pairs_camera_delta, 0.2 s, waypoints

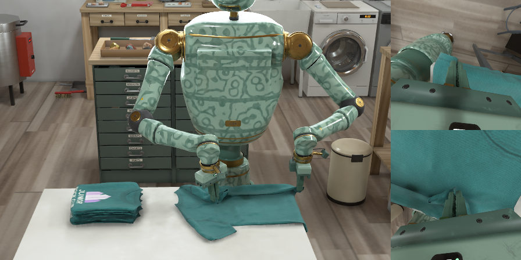R 68 239 1995, 13 87 48, -79 38 -49, 4. L 387 211 2081, 0 86 50, -1 50 -86, 3. Base. Camera 1803, 1 -92 -38

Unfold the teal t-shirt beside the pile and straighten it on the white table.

R: position x=-3 y=+3 z=-6 rotation rx=+2.1 ry=+2.1 rz=-2.5 grip=-3 | L: position x=+0 y=+2 z=-2 rotation rx=+3.0 ry=+0.0 rz=+0.2 grip=-3 | base forward=+0 left=+0 turn_left=+0.0
